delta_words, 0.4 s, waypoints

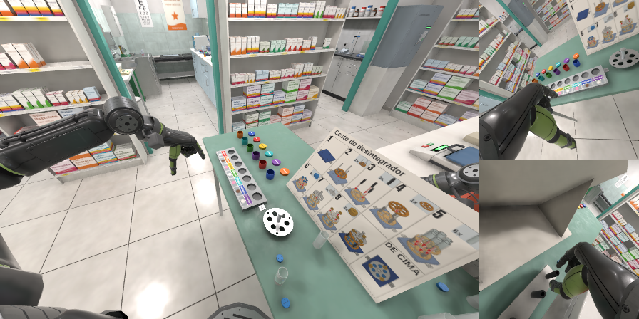R 523 493 334, 0 100 0, -70 0 71, 16, tips 15 25 124, 15 68 125, 6 43 75, -10 40 66, -22 39 60. L -165 350 385, 0 100 0, -72 0 -69, 65, tips 15 7 124, 15 -101 125, 6 -43 74, -10 -40 66, -21 -39 59. Base. Camera 552, 0 65 76, 100 0 0

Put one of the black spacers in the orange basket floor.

R left 1 down 1 close 15t500509500i500492500m500500500r500500500l500500500 L right 0 tipaway 0 close 1t500500500i500499499m500500500r500500500l501500500
